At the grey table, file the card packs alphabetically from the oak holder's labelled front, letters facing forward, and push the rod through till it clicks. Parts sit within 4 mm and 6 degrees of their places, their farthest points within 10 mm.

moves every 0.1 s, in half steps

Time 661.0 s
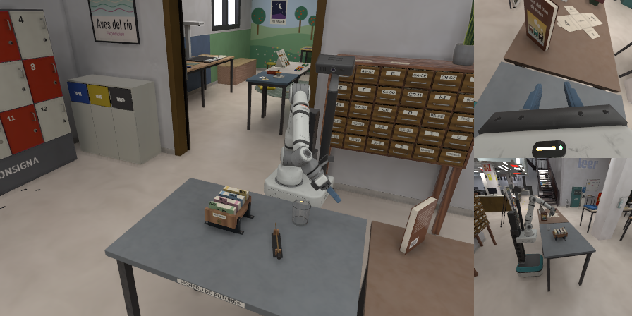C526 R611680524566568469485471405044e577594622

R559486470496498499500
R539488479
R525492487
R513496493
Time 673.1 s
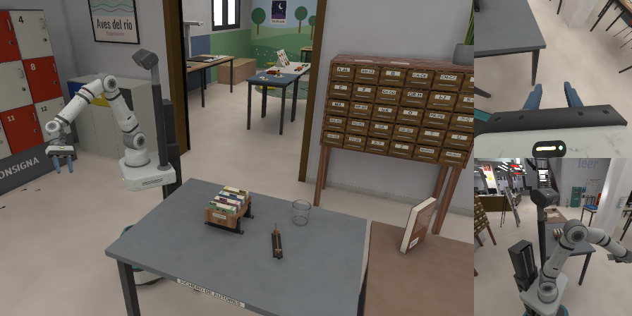C526 R303677571540567438439469427044e323595680

B565519549
B564519550
B564520549
B563521547
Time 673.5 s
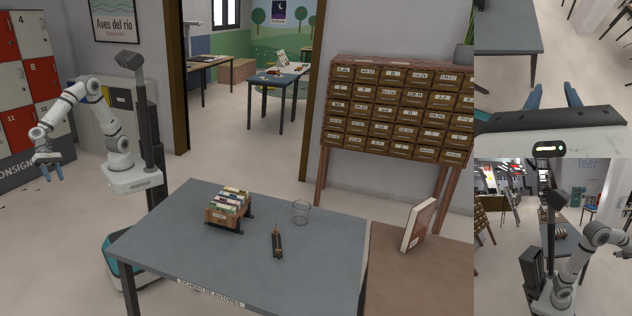C526 R301678551549567444450469419044e306595663

B562521547
B562522548
B562523547
B560523548
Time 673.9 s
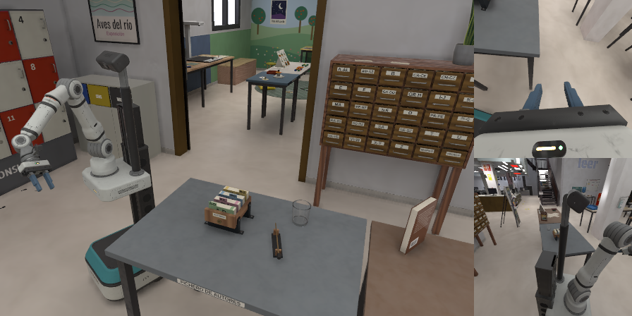C526 R302678533556567452461470413044e291595644

B559524548
B559525546
B558526546
B557526545
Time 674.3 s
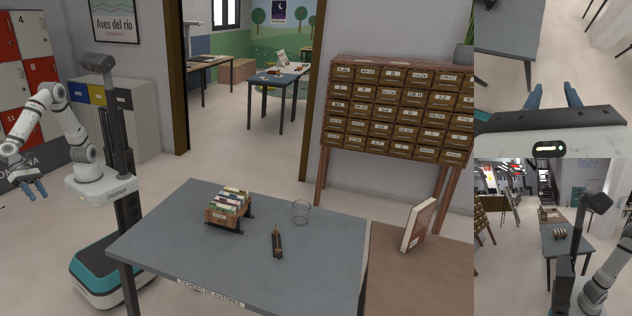C526 R306678516562567460474470408044e279595624

B555527544
B554528542
B553529542
B553530541
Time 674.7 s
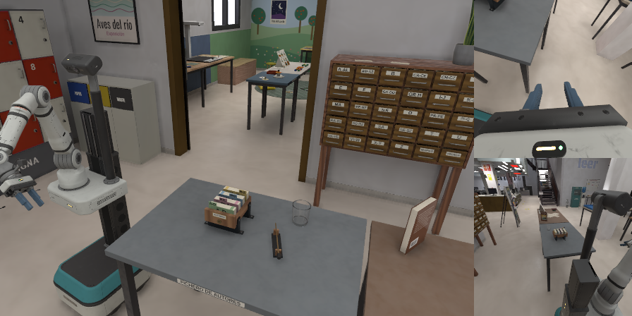C526 R311677500567567468486469406044e271595604

B551530540
B549531539
B548532537
B546532536
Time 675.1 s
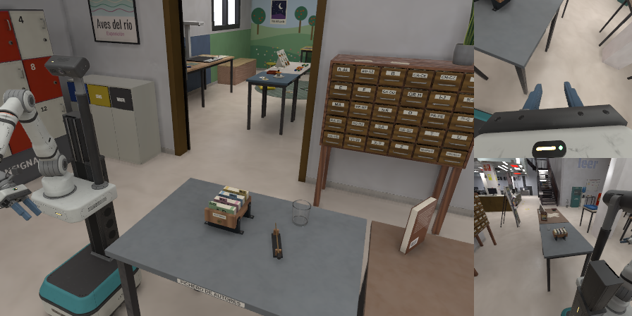C526 R318678486570567476497470405044e265595584

B545533535
B544534534
B543534532
B541535530
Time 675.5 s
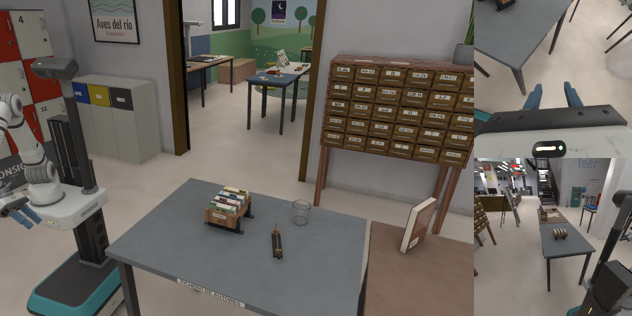C526 R325678475572567484507470405044e263595566

B540535528
R500500500 B539536526
B539536524
B538537524
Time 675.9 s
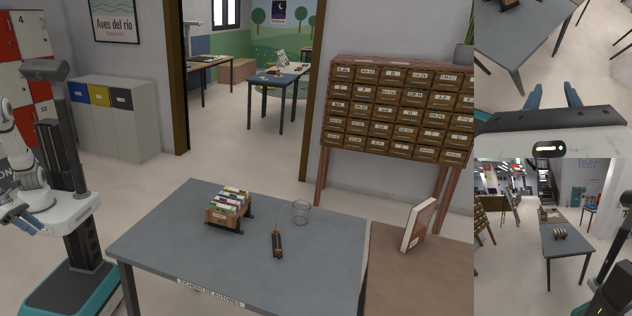C526 R333677466574567491516469406044e262595551

B538537522
B537537520
B536537518
B535537516
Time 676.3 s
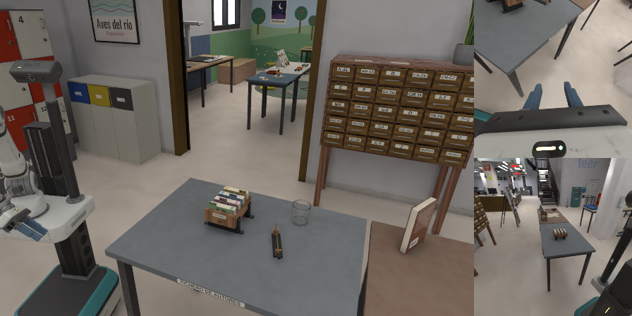C526 R340678460574567497524470408044e263595538

B533538514
B532538512
B530538510
B528538508
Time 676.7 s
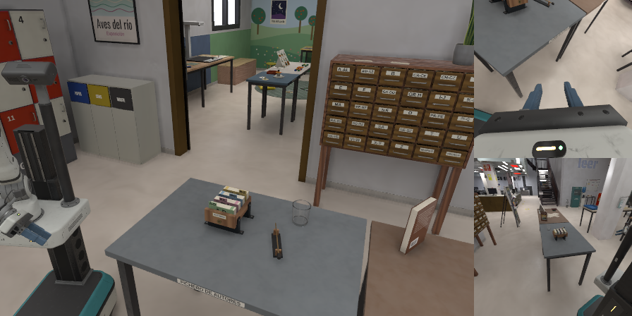C526 R346678455574567501529470409044e264595528

B526538506
B524538504
B522538501
R498500499 B519539499
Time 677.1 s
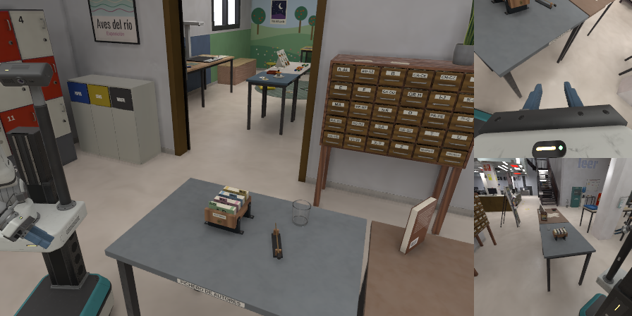C526 R351678451574567505533470411044e265595520

R498500499 B516539497
B514539494
B513539492
B511539489
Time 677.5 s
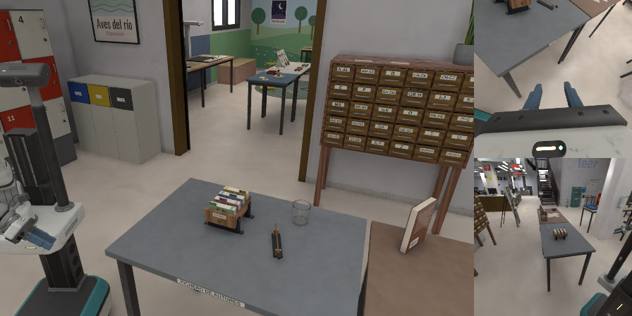C526 R353678450574567507536470412044e266595516

B508539487
hold
hold
hold
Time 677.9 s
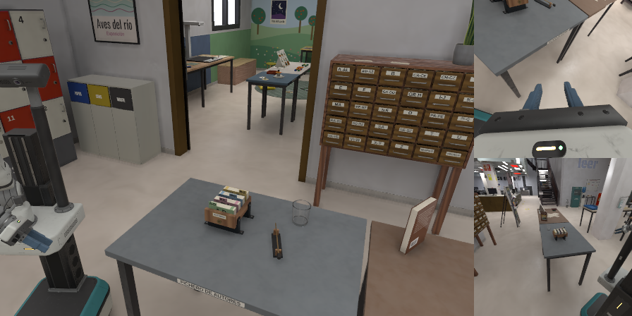C526 R351678447574567505534470411044e266595515

hold
hold
hold
hold
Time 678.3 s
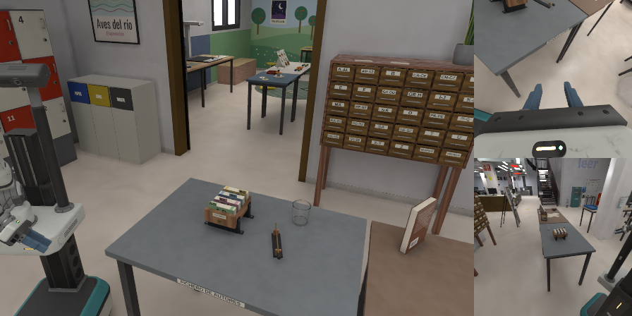C526 R351678447574567505534469411044e266595515

hold
B501500501
B504500504
B509500508
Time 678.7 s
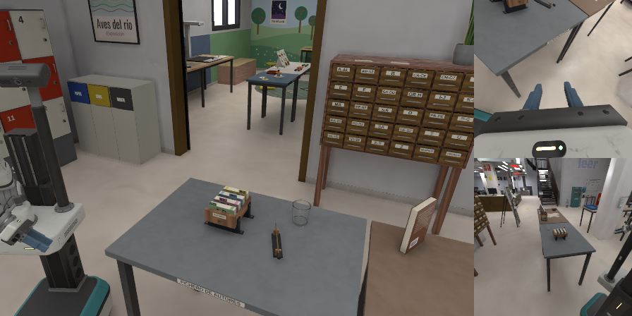C526 R351677448574567505534469411044e266595515

B514500513
B518500518
B522500524
R502500501 B526501529
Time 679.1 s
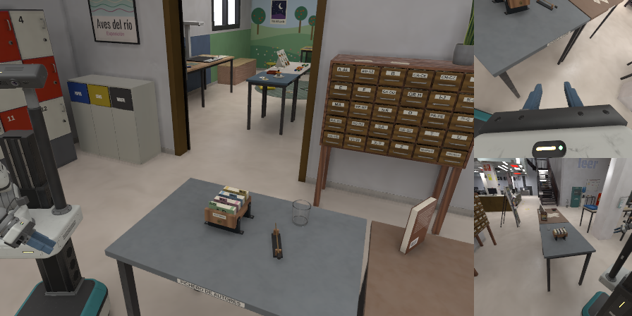C526 R357677445574567509538469413044e267595510

B529501532
B533501536
B536502539
B538502544
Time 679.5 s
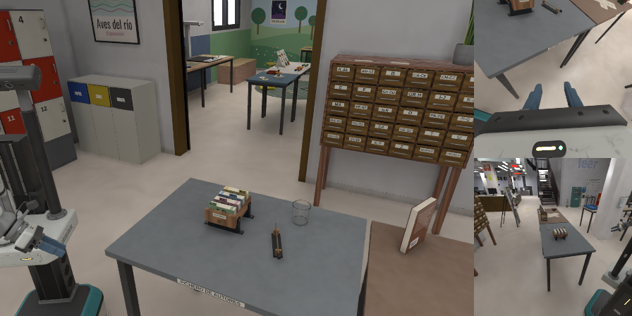C526 R367678442572567516546470417044e272595498

R502500501 B541502548
B544504551
B546504554
B548505557
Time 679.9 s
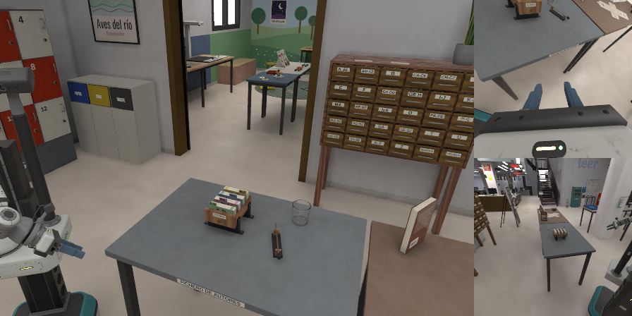C526 R382678441570567525557470424044e280595484

R499498502 B551506559
B555507561
B556507562
B557508563
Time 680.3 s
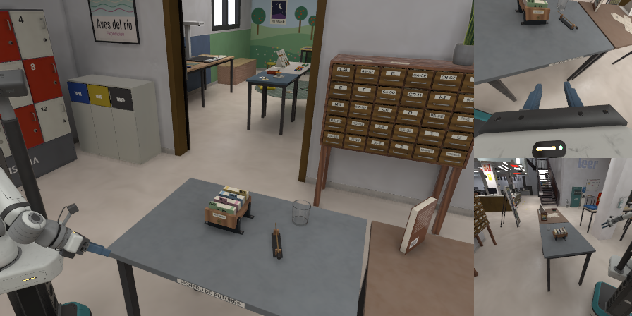C526 R401677443564567537569469435044e292595469

B559510562
B560510559
B560511559
B561512561
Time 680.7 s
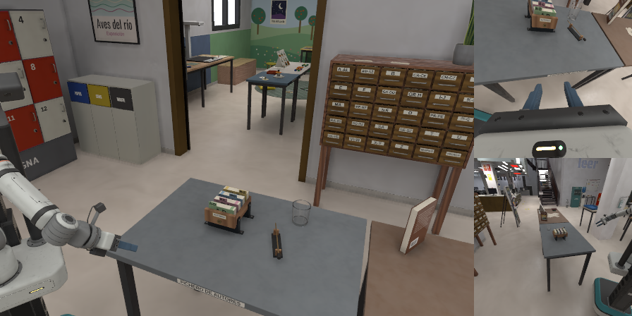C526 R419677448557567548580469448044e308595454

B562514561
B560514561
B559514560
B558516558
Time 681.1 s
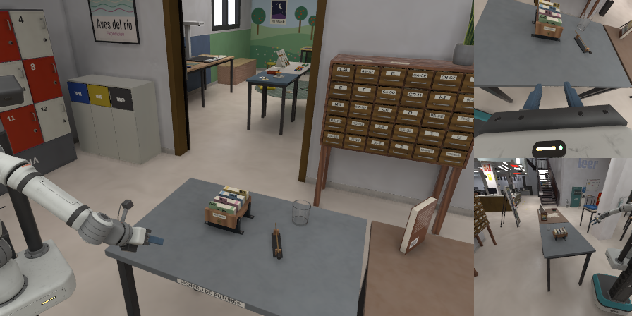C526 R437677455548567557588469463044e327595441

B557517557
B554517557
B553519553
B550520551
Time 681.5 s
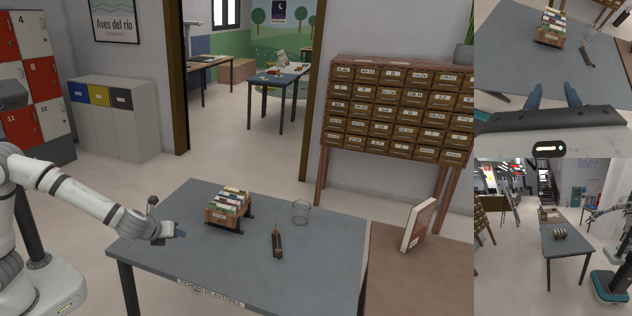C526 R453678464537567564593470478044e346595432

B548520549
B545522545
B542522541
B537523537
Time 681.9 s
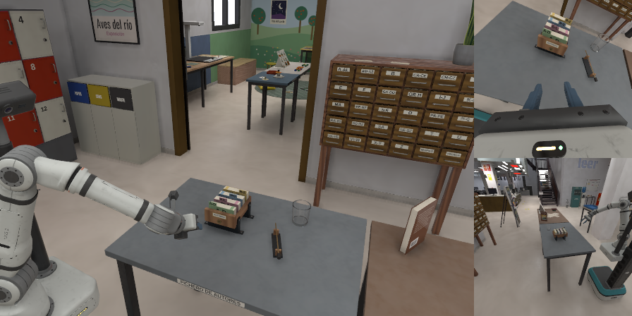C526 R465678473528567569595470491044e364595427

R497498500 B534524533
B530525530
B526525527
B522526521
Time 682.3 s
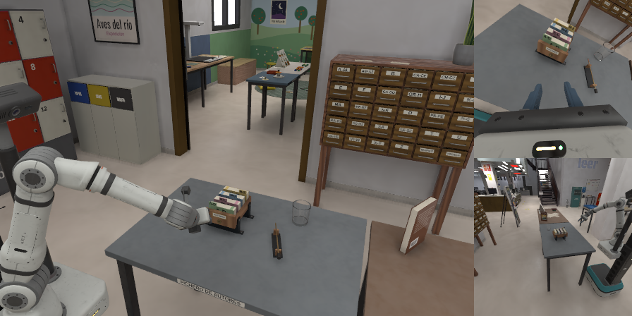C526 R472678481521567571595470501044e377595425

B519527515
R500500500 B515527509
B512528505
B509528499
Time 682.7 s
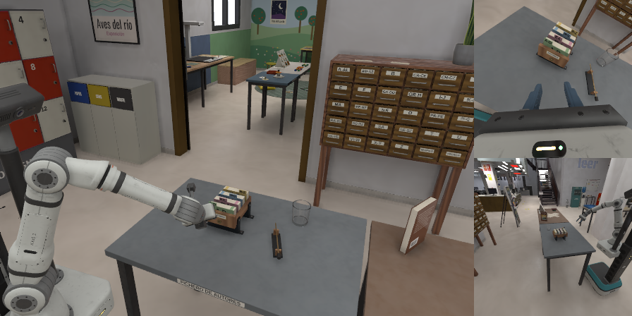C526 R474678487517567572595470506044e383595425

R498498499 B506528493
hold
R498498499
hold
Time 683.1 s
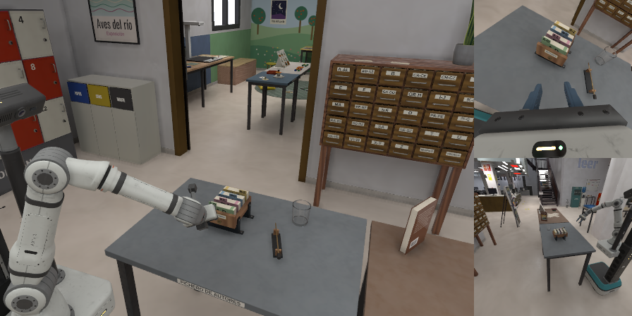C526 R475677484518567572595469505044e384595424

hold
hold
hold
R513502500 B500500500
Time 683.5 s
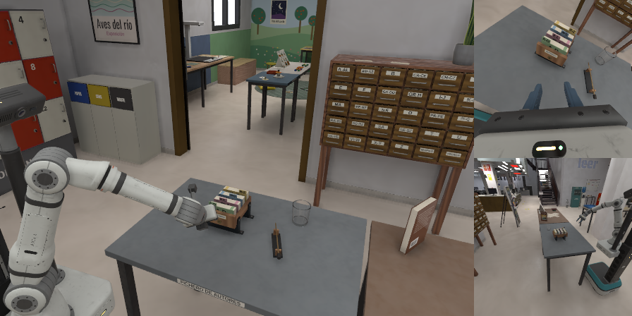C526 R476678484518567572595469505044e384595424

R528504499
R552510497500502497500
R579516493501504496500
R597522492501506496500
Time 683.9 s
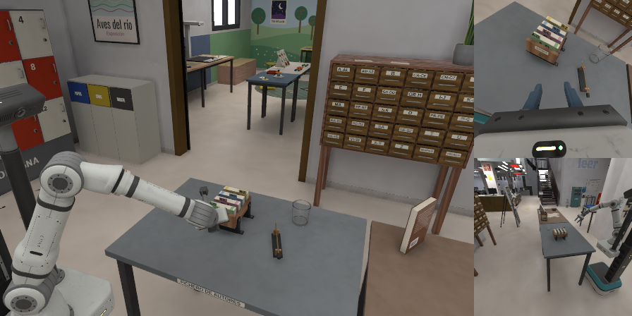C526 R488680484520567572595468503044e392599425

R603526491501506496500
R604532489499506494500
R605538485499506494500
R601542484501506496500
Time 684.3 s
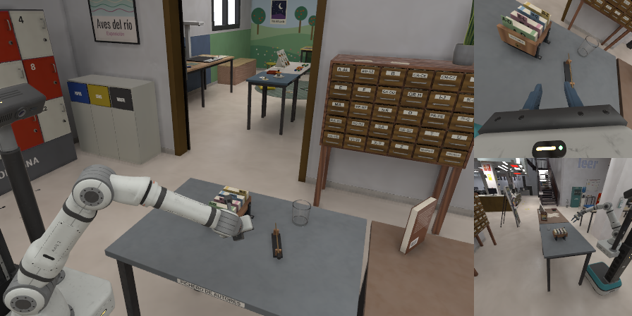C526 R510687481525566571594465500044e409609426

R598546484501506496500
R595552485499506494500
R592560485499504494500
R585568487501504496500
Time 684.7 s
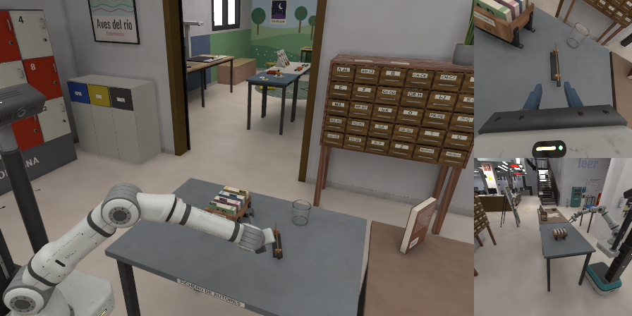C526 R529699478529566570593462497044e425623426

R579572490501506496500
R565572497
R551566506501504496500
R534556511
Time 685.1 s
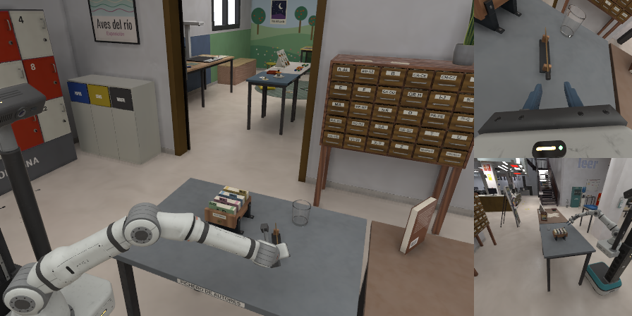C526 R542713478532564569592460494044e437639427

R521542511500502497500
R510526510
R504518508
R502508504
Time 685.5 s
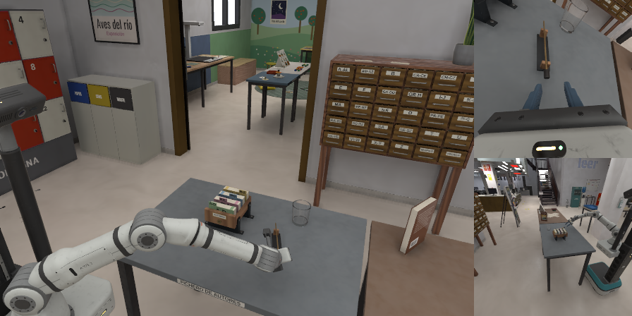C526 R544719480533564569591460494044e440645428

R502504501
hold
R499500502
hold
hold
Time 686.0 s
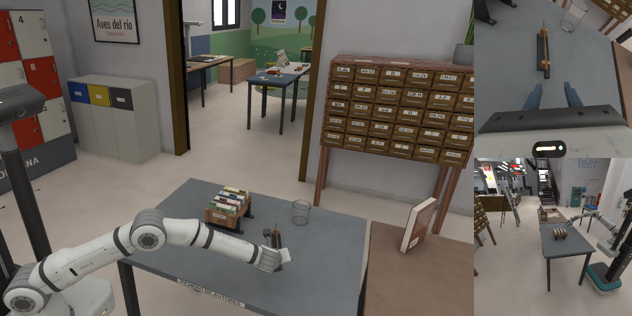C526 R544719480533564569591460494044e440645428

R495494509
R491492518
R492504534500498500500
R497526543499498502483
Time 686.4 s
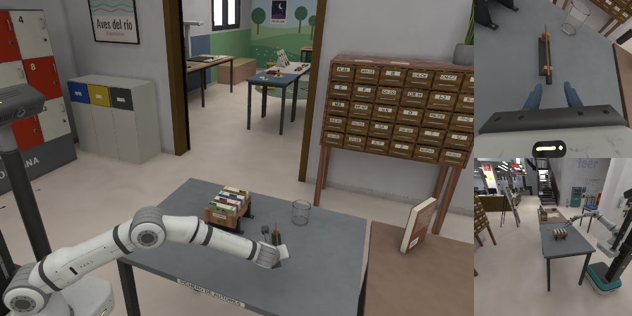C526 R543719485533564569591460495044e439644430

R505540539500498503500
R510540530
R508530516
R504520511
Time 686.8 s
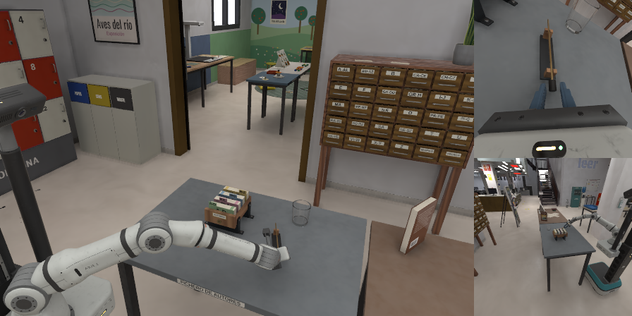C526 R545727491531565569592461495027e442651434

R504508505
hold
R500500500
R498498499500500500473
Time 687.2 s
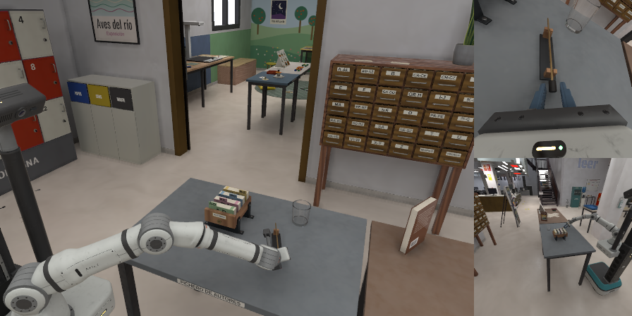C526 R545728491531565569592461495027e443653434

hold
hold
hold
hold
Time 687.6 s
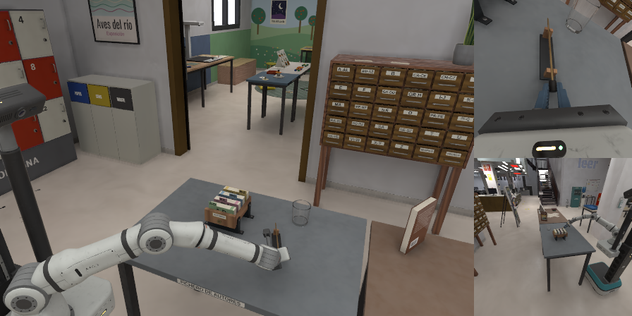C526 R545728491531565569592461495014e443653434

hold
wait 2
R494488498
R485478496
R466468489500502500500
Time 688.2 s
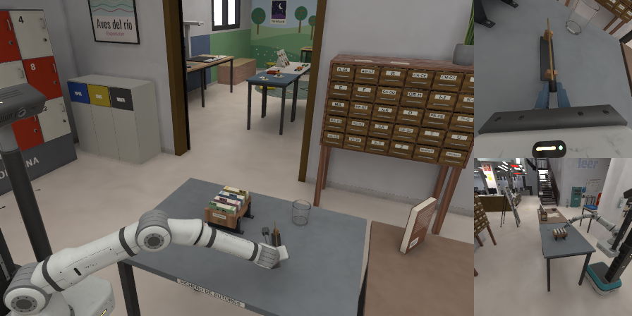C526 R543725491532565569592461495014e441650434

R447468480502504504500
R426470468501506508500
R411478462501508511500
R401484459502510514500
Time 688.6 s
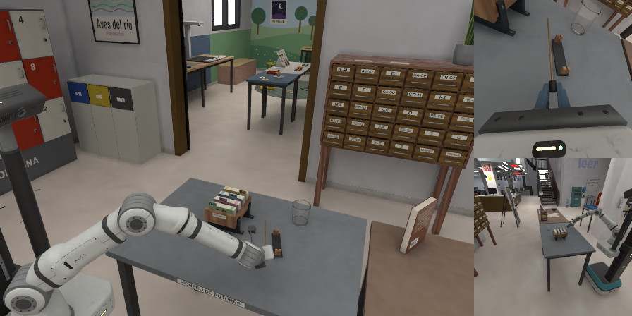C526 R527720484532566568593466489014e433633431

R398488459505512516500
R396492461504514518500
R396494465504514518500
R394496471504514518500
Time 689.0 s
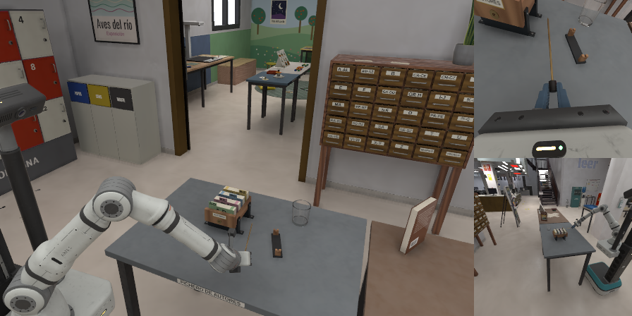C526 R506718476531567567595477479014e420618427

R391498477505514519500
R389500487505514519500
R388502495504514518500
R388502502502514517500
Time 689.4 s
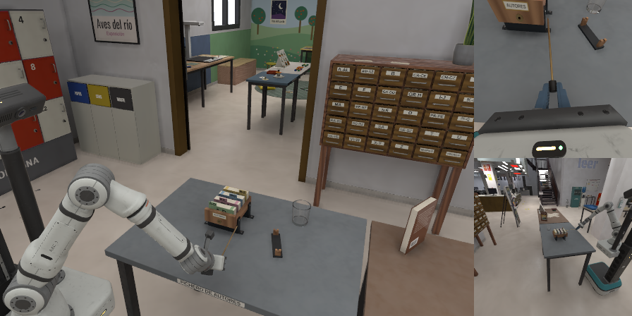C526 R483718473530569566594490468014e407607425

R391504507502512517500
R398504515503510515500
R409504520504508511500
R431504528502506507500
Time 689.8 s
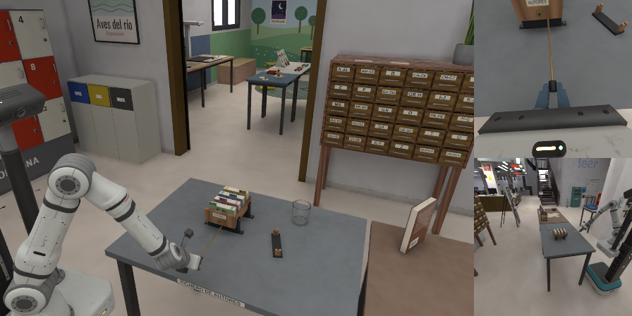C526 R462719476528570565592499460014e396601426

R453504532501504506500
R480502530
R495500524
R503498515
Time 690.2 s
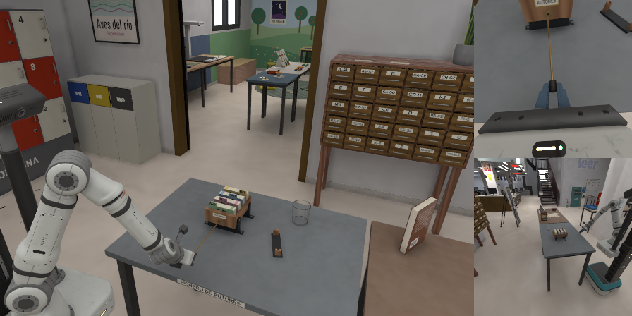C526 R458719481528571565591501459014e393599429

R504500508
R502500504
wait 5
R500500500
hold
hold
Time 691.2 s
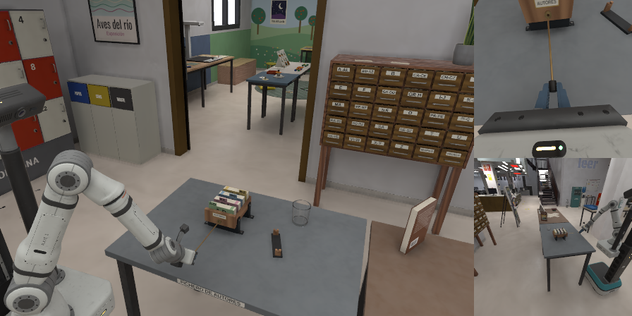C526 R459719482528571565591501459014e393600430

R502500501
R503500502
R505498504
R505498506
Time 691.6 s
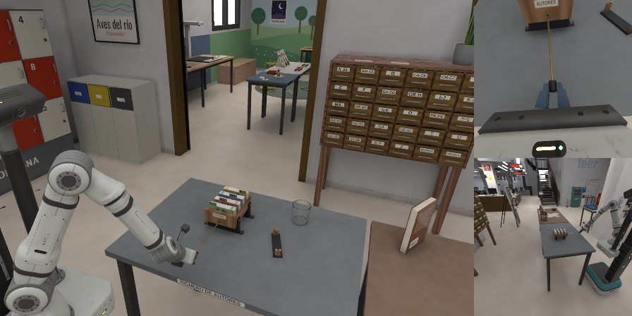C526 R459719483528571565591501459014e394600430

R504498508501500498500
R504498508
R504498508
R504500511
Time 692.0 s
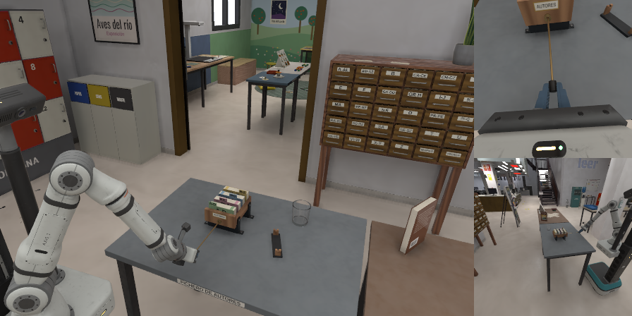C526 R460719485528571565591501459014e394600431

R504500511
hold
hold
hold
R504500511
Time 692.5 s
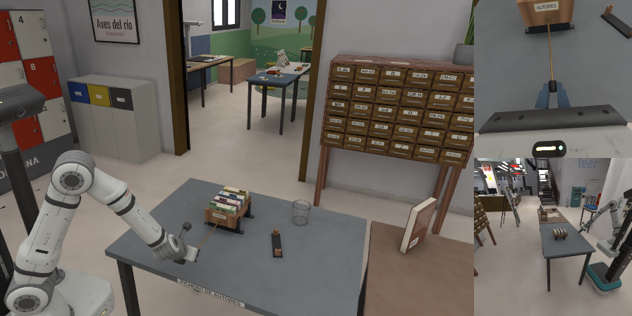C526 R461719486528571565591501459014e394601431

R509500522
R516500535
R520498543
R522498550
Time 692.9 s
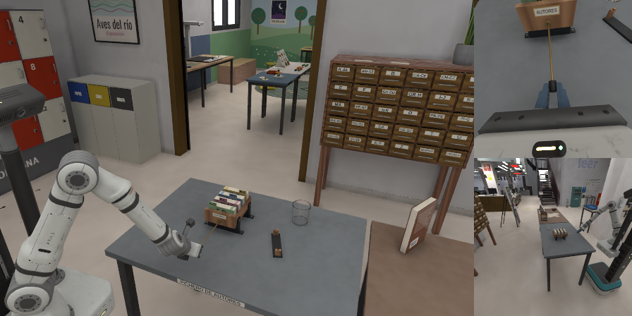C526 R464719492528571565591501459014e396602434

R526498555
R526498558
R526500558
R526498558
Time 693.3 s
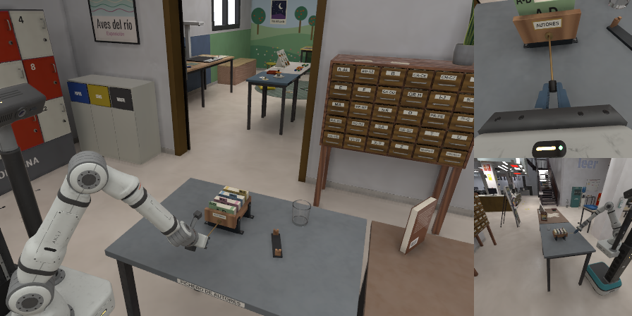C526 R469719504528571565591501459014e400605440

R526498558
R526498558
R526498558
R527498556
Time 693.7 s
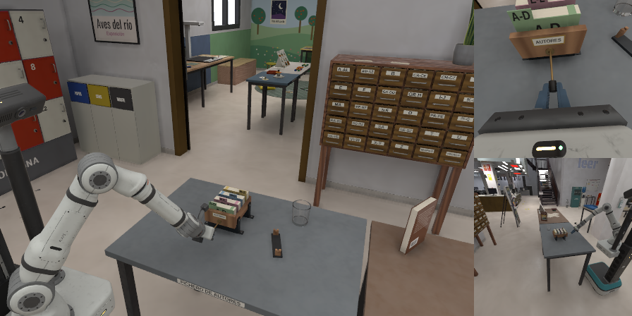C526 R474719516528571565591501459014e403609447

R526498558
R524498554
R522498550
R518498539
